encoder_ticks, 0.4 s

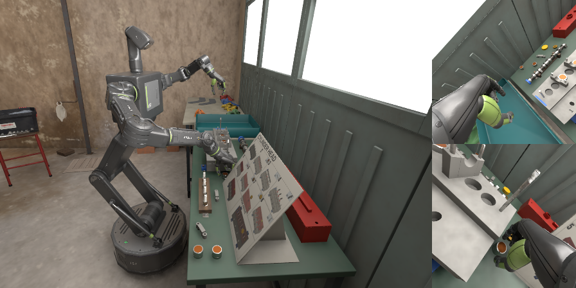R joints 72 50 -95 98 49 -40 41, 535 -187 851, 4 1 -100, 91 41 4, 27, tips 15 18 125, 15 76 126, 6 43 74, -10 40 66, -22 39 60. L joints 103 81 -75 125 81 -84 44, 410 329 1140, 1 0 -100, -100 -1 -1, 25, tips 15 -19 124, 15 -75 125, 6 -44 74, -10 -40 66, -21 -39 60. Torso joints 444. Base. Camera 620 -1093 1403, -14 91 -40, 99 16 3
2863,2621,969,3168,2605,1592,2519,27,15,18,125,15,76,126,6,43,74,-10,40,66,-22,39,60,3215,2973,1200,3470,2975,1088,2549,25,15,-19,124,15,-75,125,6,-44,74,-10,-40,66,-21,-39,60,444,0,0,2048

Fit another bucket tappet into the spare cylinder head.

2856,2619,970,3163,2598,1597,2521,17,15,24,125,16,66,126,6,44,74,-10,40,66,-21,39,60,3215,2973,1200,3471,2975,1087,2549,25,15,-18,124,15,-74,125,6,-44,74,-10,-40,65,-21,-39,60,444,0,0,2048
